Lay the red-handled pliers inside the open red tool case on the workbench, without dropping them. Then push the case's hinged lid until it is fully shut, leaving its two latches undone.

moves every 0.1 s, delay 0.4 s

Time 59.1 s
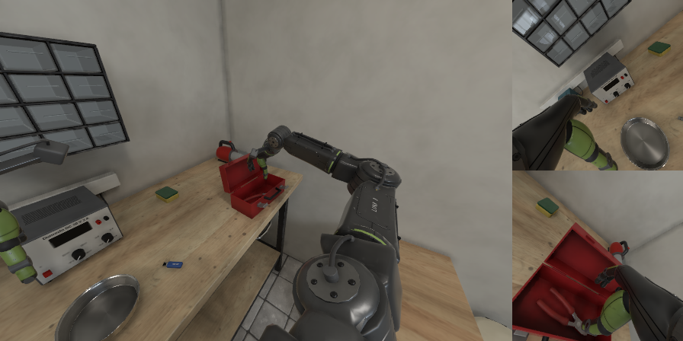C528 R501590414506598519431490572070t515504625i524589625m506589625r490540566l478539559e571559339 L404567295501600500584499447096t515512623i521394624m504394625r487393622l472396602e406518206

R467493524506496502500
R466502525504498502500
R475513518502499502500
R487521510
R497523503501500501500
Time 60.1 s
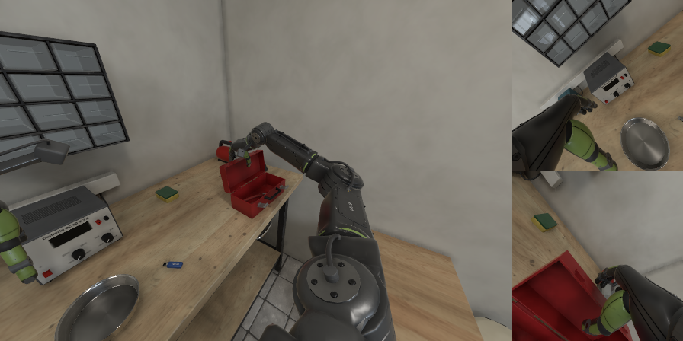C528 R482584427500592540419476554070t515504625i524589625m506589625r490540566l478539560e557566347 L404567295501600500584499447096t515512623i521394624m504394625r487393622l472396602e406517206

R521492484504498505500i500498500e529485481
R521495483506497507500i500498500
R519499479506496508500i500498500
R515505476506496508500
R514511479507496508500
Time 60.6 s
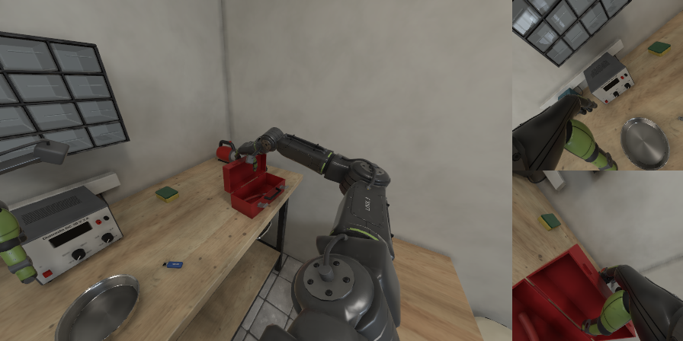C528 R490586420497590543419472552071t515504625i524591625m506589625r490540566l478539560e568561341 L404567295501600500584499447096t515512623i521394624m504394625r487393622l472396602e406518206

R513515484507496508500
R512516488505497507500
R510517490504497505500i500501500
R507517491503498503500
R505515493501499502500
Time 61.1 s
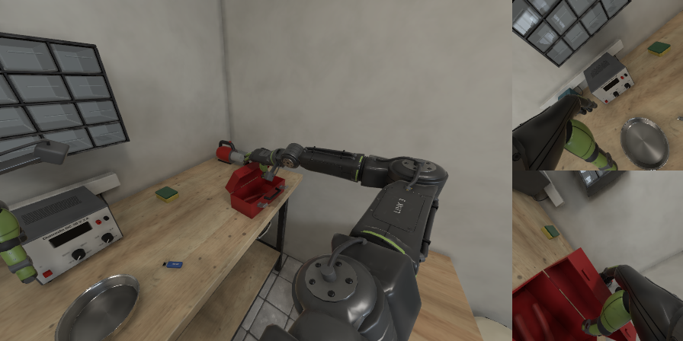C528 R499589411480582553422454542070t515504625i524589625m506589625r490540566l478539560e583552327 L403567295501600500584499446096t515512623i521394624m504394625r487393622l472396602e406518206

R504513494
R504511495500500500500t499502500
R503508495
R504506495499501499500
R505505495
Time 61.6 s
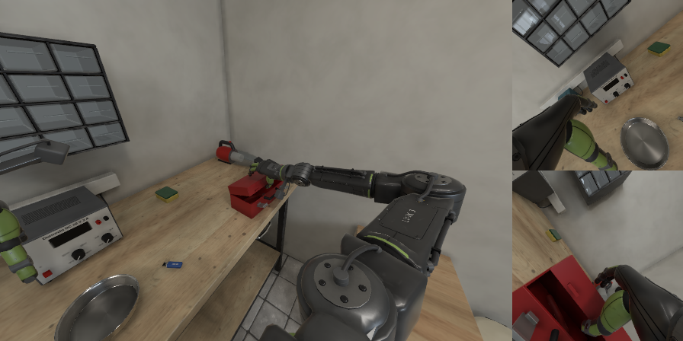C528 R503598407472578556424446536071t515503625i524589625m506589625r490540566l478539560e589557321 L403567295501600500584499446096t515512623i521394624m504394625r487393622l472396602e405518206

R504503495500500499500t499502499
R504501495500500499500
R505499495498501497500
R511495499495503494500t501500500e497473500
R514492502493504491500t501499501e493464503
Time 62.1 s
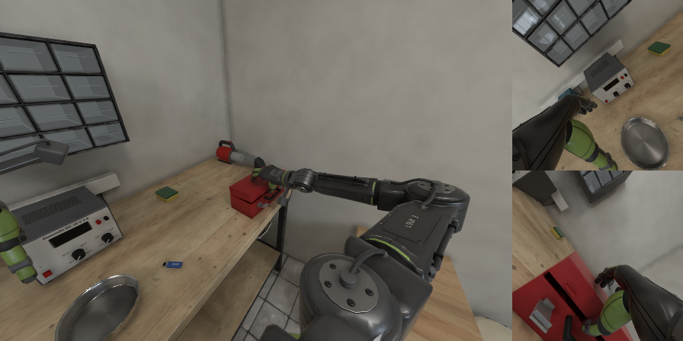C528 R505603405473578556424447538071t515504625i524590625m506589625r490540566l478539560e591561319 L403567295501600500584499447096t515512623i521394624m504394625r487393622l472396602e406518206

R508493501495503493500e493473503
Re496489502
Re499499501
hold
R500499499
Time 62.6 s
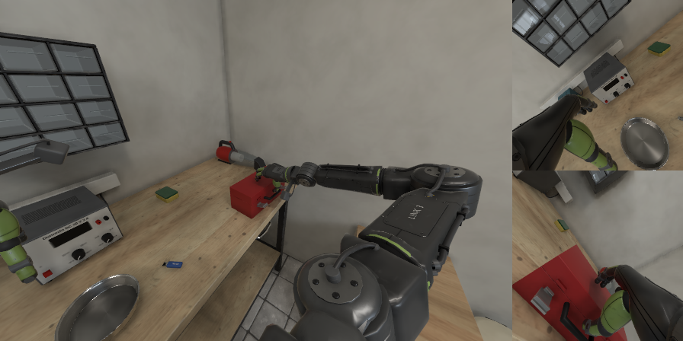C528 R511601404483584551421458544070t515505624i524590625m506589625r490540566l478539560e590552318 L403567295500600500584499447096t515512623i521394624m504394625r487393622l472396602e406518206

hold
R500501498
R500504498
R499505499
R499504499
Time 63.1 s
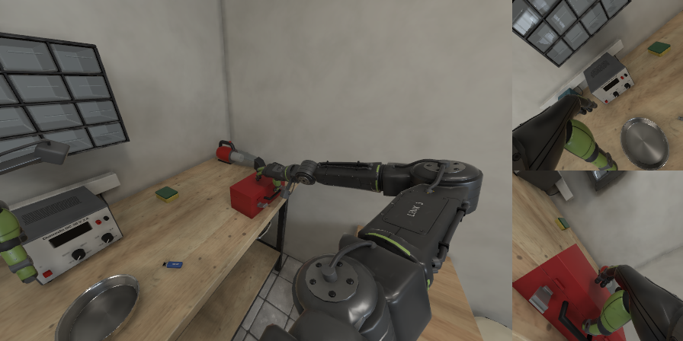C528 R511601404484585550421459545070t515505625i524590625m506589625r490540566l478539560e589549319 L404567295500600500584499446096t515512623i521394624m504394625r487393622l472396602e406518206

R500505498
R500498499
Ri501497501
hold
hold
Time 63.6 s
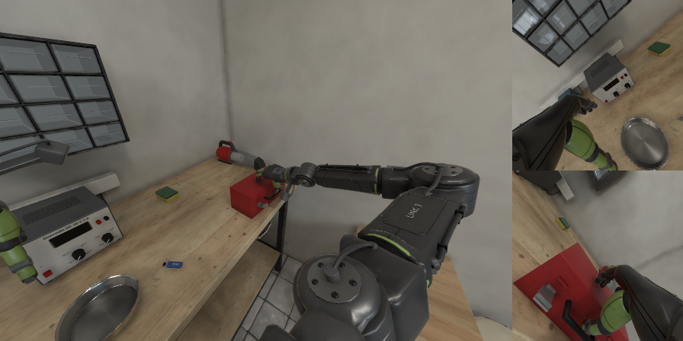C528 R511603405484585551421458545071t515505625i523591625m506589625r490540566l478539560e589551319 L403567295501600500584499446096t515512623i521394624m504394625r487393622l472396602e406518207

hold
hold
R501490497
R503479496
R505471494e496465490
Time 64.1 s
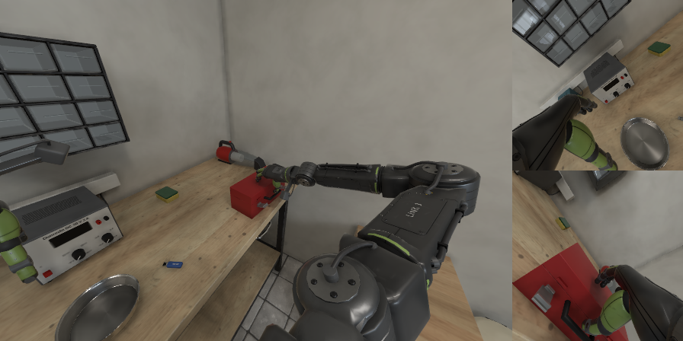C528 R511603405484585551421458545070t515505625i523590626m506589625r490540566l478539560e589550319 L404567295501600500584499447096t515512623i521394624m504394625r487393622l472396602e406518206

R508467491e502479486
R511465489e511499481
R515465486e516509477
R516469485e515511478
R514477487e511509483
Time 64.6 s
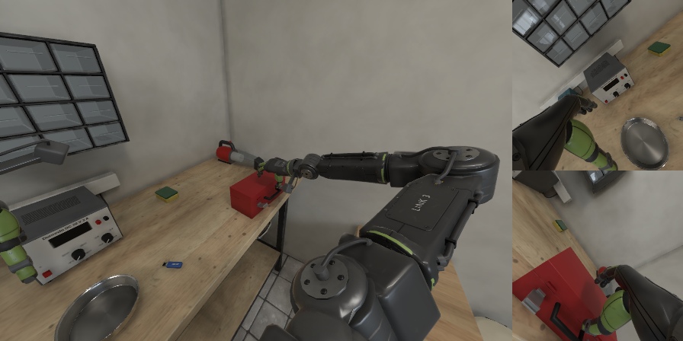C528 R513594403485585550421459545070t515505625i524589626m506589625r490540566l478539560e589541316 L403567295501600500584499447096t515512623i521394624m504394625r487393622l472396602e406518206

R509486491e507506489
Re503503496
R500498499
hold
hold
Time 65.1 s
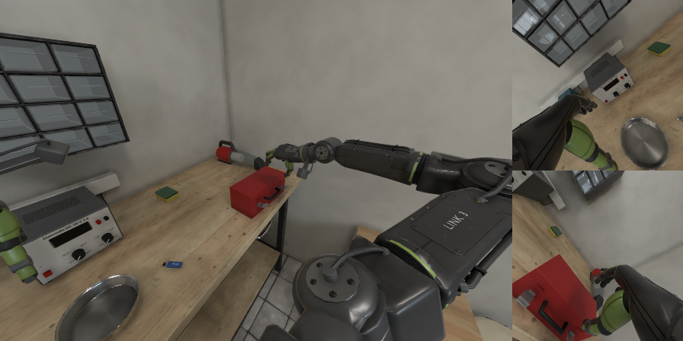C528 R520579397484585551421459545069t515505625i524589626m506589625r490540566l478539560e595543305 L403567295500600500584499447096t515512623i521394624m504394625r487393622l472396602e405518207

hold
hold
hold
hold
hold
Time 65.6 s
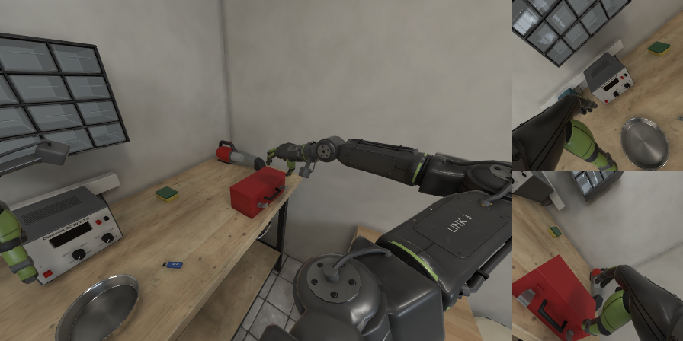C528 R521578396484585550421459545069t515505625i524589626m506589625r490540566l478539560e596544304 L404567295500600500584499446096t515512623i521394624m504394625r487393622l472396602e406518206

hold
hold
hold
hold
hold
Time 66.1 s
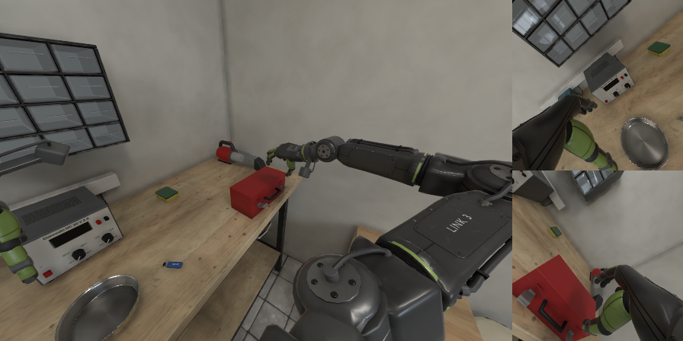C528 R521578397484585550421459545069t515505625i524589626m506589625r490540566l478539560e596544304 L403567295501600500584499447096t515512623i521394624m504394625r487393622l472396602e406518206

hold
hold
hold
hold
hold
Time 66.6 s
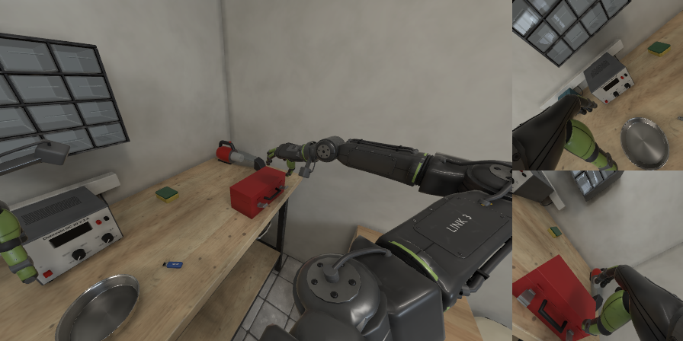C528 R521578397484585550421459545069t515505625i524589626m506589625r490540566l478539560e596544304 L403567295500600500584499447096t515512623i521394624m504394625r487393622l472396602e406518206

hold
hold
hold
hold
hold
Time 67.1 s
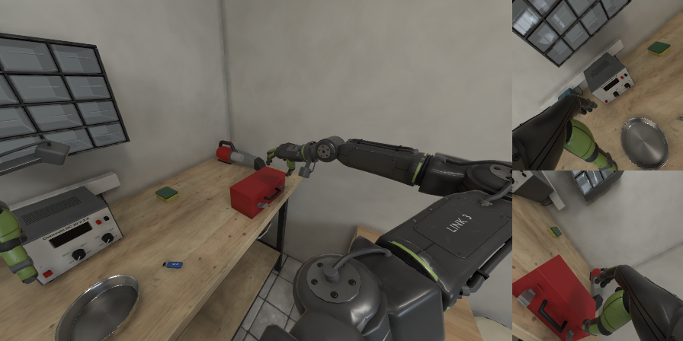C528 R521578397484585550421459545069t515505625i524589626m506589625r490540566l478539560e596544304 L403567295500600500584499446096t515512623i521394624m504394625r487393622l472396602e406518206

done
